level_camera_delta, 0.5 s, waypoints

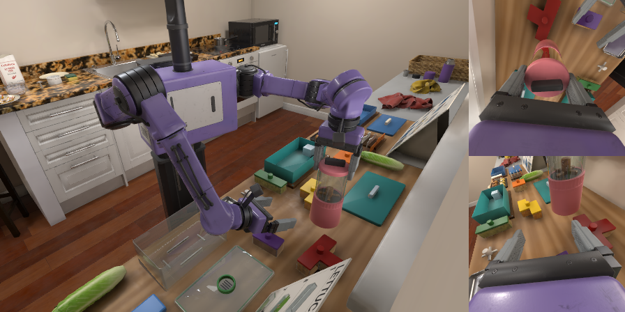R 110 536 571, 79 38 48, 52 0 -86, 94. L 248 404 587, 0 100 0, -82 0 57, 77. Base. Camera 652, -2 52 85, 100 3 0

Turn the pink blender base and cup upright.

R500500500500500500500 L441519531500571501487
